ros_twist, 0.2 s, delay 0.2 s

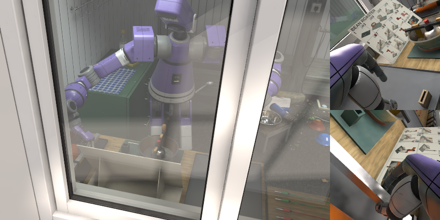R 422 -479 89, 27 -18 -94, 32 94 -9, 14, tips 16 33 123, 23 62 125, 6 62 125, -10 42 56. L 428 221 174, 13 -22 -97, -49 83 -26, 23, tips 15 -20 124, 15 -73 125, 7 -44 74, -10 -40 66. Base. Camera 1699 -293 1087, -85 12 -51, 11 99 5

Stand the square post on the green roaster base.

right_twist: {linear: {x: -0.003, y: 0.007, z: 0.014}, angular: {x: 0.00, y: 0.00, z: 0.00}}
right_gripper: {position: 0.000}
right_thumb: {thumb_x: 0.000, thumb_y: 0.000, thumb_z: 0.000}
right_index: {index_x: 0.000, index_y: 0.000, index_z: 0.000}
right_middle: {middle_x: 0.000, middle_y: 0.000, middle_z: 0.000}
right_ring: {ring_x: 0.000, ring_y: 0.000, ring_z: 0.000}
left_twist: {linear: {x: 0.000, y: 0.000, z: 0.000}, angular: {x: 0.00, y: 0.00, z: 0.00}}
left_gripper: {position: 0.024}
left_thumb: {thumb_x: 0.000, thumb_y: 0.000, thumb_z: 0.000}
left_index: {index_x: 0.000, index_y: 0.000, index_z: 0.000}
left_middle: {middle_x: 0.000, middle_y: 0.000, middle_z: 0.000}
left_ring: {ring_x: 0.000, ring_y: 0.000, ring_z: 0.000}
cmd_vel: {linear: {x: 0.000, y: 0.000}, angular: {z: 0.00}}
